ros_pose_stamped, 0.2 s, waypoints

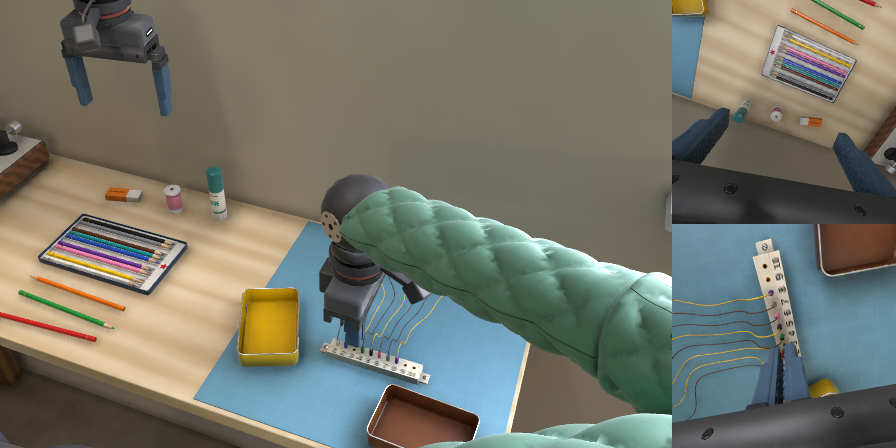R 479 -398 44, 0 1 -100, -99 14 0, 4. L 640 -35 257, 0 0 -100, 0 100 0, 110. Camera -117 -510 754, 74 17 -65, 22 -97 0
right_pose: {position: {x: 0.4787, y: -0.3983, z: 0.0442}, orientation: {x: -0.656, y: 0.755, z: 0.004, w: 0.001}}
right_gripper: {position: 0.0042}
left_pose: {position: {x: 0.6404, y: -0.0345, z: 0.2570}, orientation: {x: 0.000, y: -1.000, z: -0.001, w: 0.001}}
left_gripper: {position: 0.1100}

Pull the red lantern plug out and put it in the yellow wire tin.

right_pose: {position: {x: 0.4787, y: -0.3980, z: 0.0586}, orientation: {x: -0.656, y: 0.755, z: 0.003, w: 0.001}}
right_gripper: {position: 0.0056}
left_pose: {position: {x: 0.6405, y: -0.0348, z: 0.2567}, orientation: {x: 0.000, y: -1.000, z: -0.001, w: 0.001}}
